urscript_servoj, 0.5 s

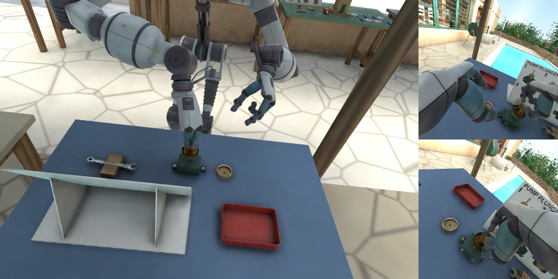R joints 98 18 -94 96 46 -65 64, 714 169 141, -1 0 -100, 91 42 -1, 7, tips 25 39 133, 26 78 135, 9 54 93. L joints 8 33 10 137 22 -66 82, 588 312 204, 54 -54 -64, -71 -70 -1, 36, tips 22 -19 153, 21 -97 154, 8 -54 93. Torso joints 504. Camera 1274 306 716, -71 -10 -69, -23 97 10
servoj([1.7113, 0.3109, -1.6361, 1.6839, 0.7946, -1.1308, 1.1193]) # right
rq_move(240) # right
set_thumb([0.025, 0.039, 0.133]) # right
set_index([0.026, 0.078, 0.135]) # right
set_middle([0.009, 0.054, 0.093]) # right
servoj([0.1413, 0.5837, 0.1712, 2.3977, 0.3883, -1.1436, 1.4329]) # left
rq_move(177) # left
set_thumb([0.022, -0.019, 0.153]) # left
set_index([0.021, -0.097, 0.154]) # left
set_middle([0.008, -0.054, 0.093]) # left
set_torso([0.504])

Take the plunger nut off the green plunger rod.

servoj([1.6515, 0.1426, -1.5778, 1.5887, 0.6854, -1.6811, 1.7790]) # right
rq_move(241) # right
set_middle([0.009, 0.054, 0.092]) # right
servoj([0.1408, 0.5822, 0.1685, 2.3988, 0.3846, -1.1449, 1.4332]) # left
